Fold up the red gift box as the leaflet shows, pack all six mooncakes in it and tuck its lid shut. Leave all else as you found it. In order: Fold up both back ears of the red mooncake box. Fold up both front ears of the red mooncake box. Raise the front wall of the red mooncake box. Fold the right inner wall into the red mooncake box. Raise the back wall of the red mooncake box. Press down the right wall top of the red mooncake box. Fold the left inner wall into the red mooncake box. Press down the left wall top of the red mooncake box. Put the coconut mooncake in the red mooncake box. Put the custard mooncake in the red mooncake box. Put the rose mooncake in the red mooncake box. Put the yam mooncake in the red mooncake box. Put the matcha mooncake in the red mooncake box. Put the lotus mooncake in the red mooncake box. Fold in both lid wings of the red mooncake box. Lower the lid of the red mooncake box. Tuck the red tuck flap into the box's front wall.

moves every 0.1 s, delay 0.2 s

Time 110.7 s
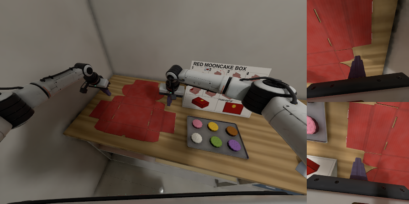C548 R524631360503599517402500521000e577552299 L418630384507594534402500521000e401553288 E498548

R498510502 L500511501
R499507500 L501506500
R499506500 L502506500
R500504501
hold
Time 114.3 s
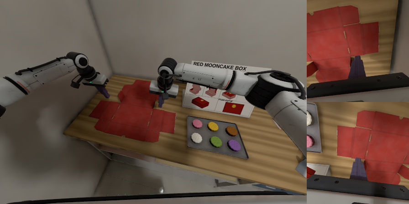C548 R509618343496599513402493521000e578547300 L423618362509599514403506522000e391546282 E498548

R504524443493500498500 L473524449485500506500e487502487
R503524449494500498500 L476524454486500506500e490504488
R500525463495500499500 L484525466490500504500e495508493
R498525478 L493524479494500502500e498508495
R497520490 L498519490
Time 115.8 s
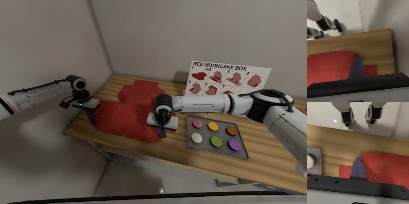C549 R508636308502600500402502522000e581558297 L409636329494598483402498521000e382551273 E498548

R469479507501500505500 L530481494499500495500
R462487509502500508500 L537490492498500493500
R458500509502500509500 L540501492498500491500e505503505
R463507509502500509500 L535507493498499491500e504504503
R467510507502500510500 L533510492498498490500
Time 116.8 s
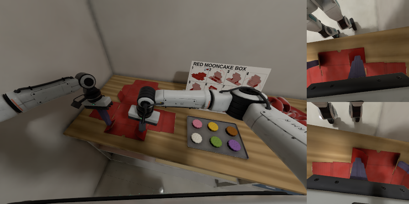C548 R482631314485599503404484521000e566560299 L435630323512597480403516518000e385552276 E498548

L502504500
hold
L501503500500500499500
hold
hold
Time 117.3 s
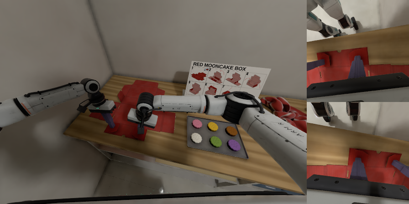C548 R479637315482598504404481521000e564563299 L438637322514597479403518518000e386555277 E498548

R505485499 L494486501500500500500
R511468497499501500540 L487468503501502501539
R506461498496510501540 L487458503502511501500
R494465499491520503540 L492460501503522501540e497480502
R481473503487530506540 L495467501504533501540e500482504
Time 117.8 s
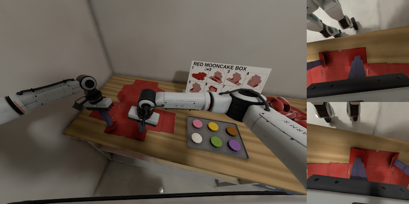C549 R481631314482598504404481522000e568559299 L436630322514597480403518519000e384552275 E498548

R472482504485538508540 L497474501505542501540e502484505
R467494505484541509540 L497486501506545500540
R466503505484542510532 L493496501506546500540
R466510506484542510500 L491503501506546500531
R465511507485542509500 L491505502507546500500
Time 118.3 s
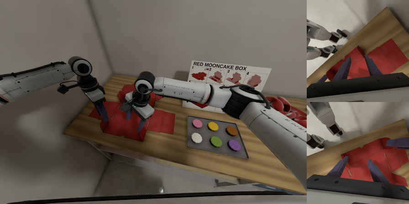C548 R470618315470595495436484575086e563559300 L433614323501599484434512574064e383544277 E498548

R465511507485542509500 L491506502507545500500
R468510506486539509500 L491505502506542501500e490497489
R481506504491524506500e494516492 L495503501503526501500
L499500500501509500500
R500500501500501501500 L500500500
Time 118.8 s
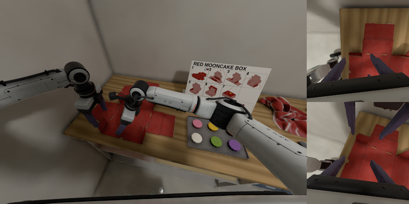C548 R452624318451587499509506599098e556569296 L428616324493600500513501599095e379544272 E498548

R500500501
R499501499 L500500499500500500500
R496501494501502500500 L497500495500502500500
R493500489501504500500 L494500492500503500500
R495500491 L495500494
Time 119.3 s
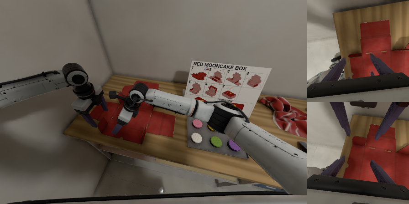C548 R450624319449586500516510598098e556571295 L428616324493600501521500598095e378543271 E498548

L498500498500501500500
hold
R500500500
R500502500 L500503500
R500514500 L500518500
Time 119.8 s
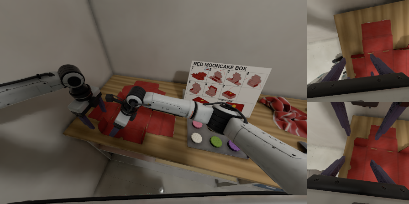C549 R448624316449586502519509598098e555572294 L426616322493600502525500597095e376543268 E498548

R500526500 L500533500
R500526500 L500534500
R501521500 L500526500
R502517500 L500515501
R504516499 L501507503
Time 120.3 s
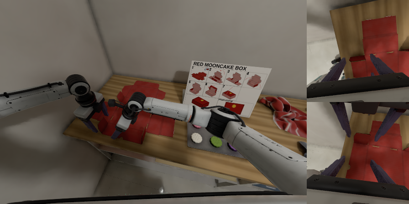C549 R449632315449586502519509598098e555576292 L426627322493600501524500597095e378547269 E498548

R505518498 L501502505
R507523497 L501501506
R507523495 L501499507
R507523493 L501498509
R506523492 L501497509
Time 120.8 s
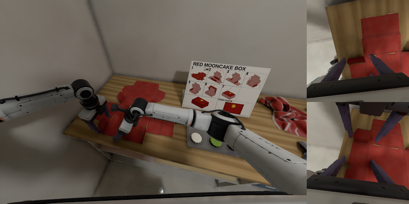C548 R448636316447585506519505598097e556578292 L426631324493600502524500597095e379550271 E498548

R506522491 L502495508e503495505
L502494510
L502493511
L503492513
L504492515
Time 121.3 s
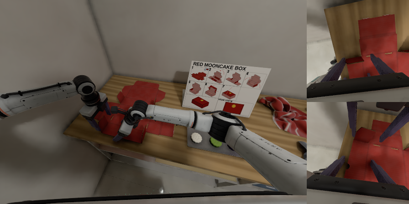C548 R449637316447584509519502598099e557579291 L427629327492600501524501597096e381548273 E498548

L504492518
L505492521
L506494524
L506496526
R506521493 L507499529
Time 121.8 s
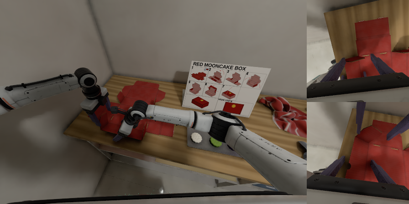C548 R449637316447584509519501598099e557579291 L428624332492600499524503597097e384546277 E498548

R507521496 L507502529
R507521497 L506506526
R508522498 L504508522
L503509518
R507520498492501496483 L502508514
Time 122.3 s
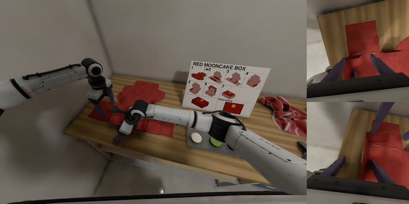C548 R448637316446584508518502598098e557579292 L431620343492600499525503597095e392546284 E498548

R503508499 L501507509
R500497502492501497460
R500496510493501498460
R501499519497501499460
R503502520503503499460
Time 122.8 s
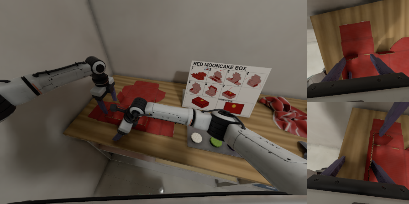C548 R449636316448585506518505598098e555577292 L433621348493600500524502597095e396546286 E498548

R503501517507506498460
R502500510506504498460
R500500504503501499460 L499503502
R500500501500500500465 L501494510
R500500498 L504485519
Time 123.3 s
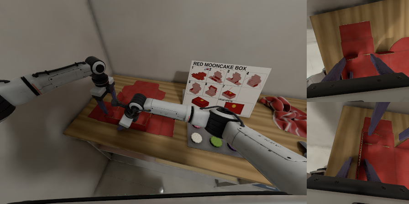C548 R450636324451587512524500597035e554575293 L433621348493600501524501597095e396546286 E498548

R502501491500498500500 L506486523501498498500
R504501482500495500500 L506492524500495496500
R505501478499493500500 L506499524500493495500
R504501478499493500500 L506505523500493496500
R503502485 L504516515500496498500e519504507
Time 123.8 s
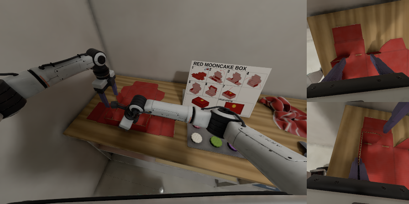C548 R451635321451587511521499598003e556576292 L435616357496600500521501598095e403545291 E498548

R501501493 L501526507
L500533503
L500533502
R500501499499499500500 L500520501
hold
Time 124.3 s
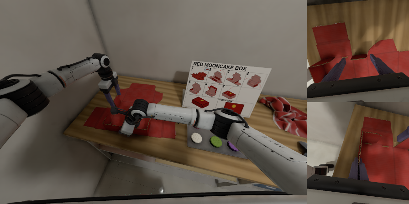C548 R452636314451587508515499599003e559576292 L437626364500600499515501599095e413549294 E498548

hold
hold
R502507499 L499501499
R504513499 L499501496
R505519499 L498501495
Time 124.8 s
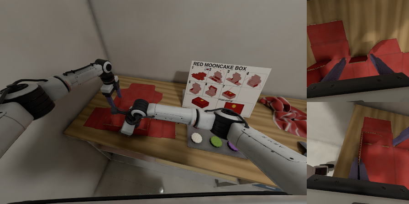C548 R452636314451587508514499599003e559577292 L436631364500600500515500599095e414551294 E498548

R507524499 L498501495
R508525501 L498500494
R508524503 L498499493
L498497492
R508522504 L498496491
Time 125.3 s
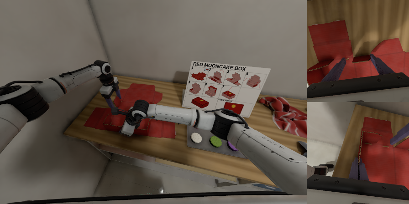C548 R452637315450586508514499599002e559577292 L436631362500600501515499599095e409552293 E498548

L497495490
L497495488496500500500
L497494486495500500500
L496494483493500501494
L496493481491500501500
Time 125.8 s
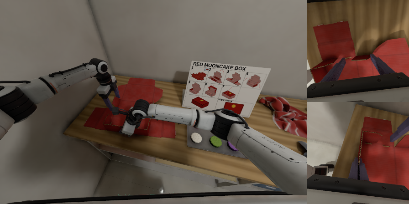C548 R452637315450586507514500599003e559577292 L435627359500600502515498599097e403550291 E498548

L496494478490500501474e499492502
R507522501 L495498474491500501500e492493497
R507522499 L493504470492500502492e487500492
L493509471495500501500
R507522498 L495512474497500500500
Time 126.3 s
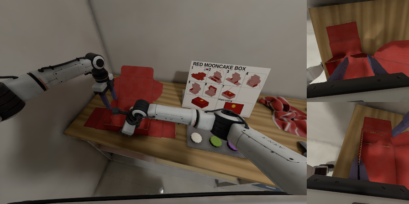C548 R452637315450586508514499599003e559577292 L434620351500600495515505599072e399546289 E498548

L496514478499499500500
L496514484500499500500
L497516489500500500500
L497519492499500500500
L497519492
